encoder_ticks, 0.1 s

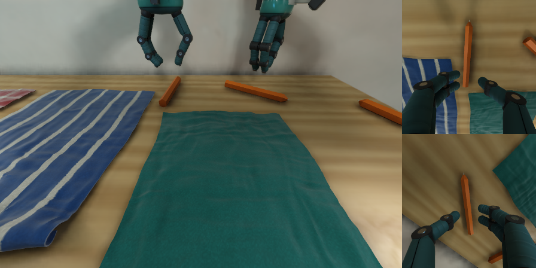R joints 100 46 -73 69 -91 87 85, 607 -156 867, -1 0 -100, -75 66 1, 33, tips 0 -26 145, 12 24 147, -12 24 147. L joints 105 37 -76 64 -88 86 -46, 605 80 877, 0 -1 -100, -9 -100 1, 32, tips 0 25 145, 12 -24 147, -12 -24 147. Torso joints 427. Base. Head 0 38. Camera 188 0 973, 79 0 -61, 0 -100 0
3183,2569,1221,2827,1016,3042,3016,33,0,-26,145,12,24,147,-12,24,147,3242,2470,1180,2776,1042,3030,1524,32,0,25,145,12,-24,147,-12,-24,147,427,0,0,2048,2049,2479

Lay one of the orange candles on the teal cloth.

3169,2534,1211,2791,998,3014,2982,33,0,-25,146,12,24,147,-12,24,147,3224,2442,1173,2719,1030,3006,1488,33,0,25,146,12,-25,147,-12,-25,147,427,0,0,2048,2049,2479
